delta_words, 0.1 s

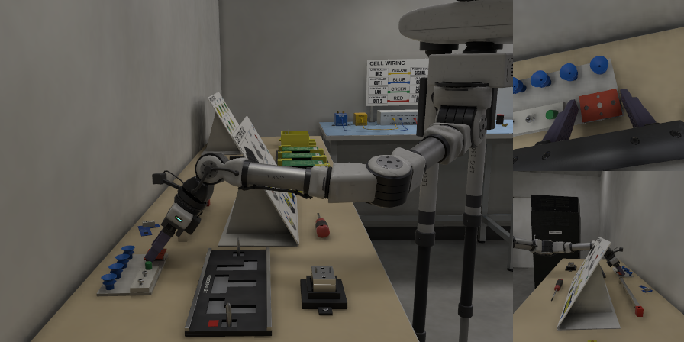R -231 405 1078, -61 80 -1, -1 0 100, 67. Base. Camera 436, 0 21 98, 100 2 0

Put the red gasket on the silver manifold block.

R right 0 tipaway 0 close 35 B500500500
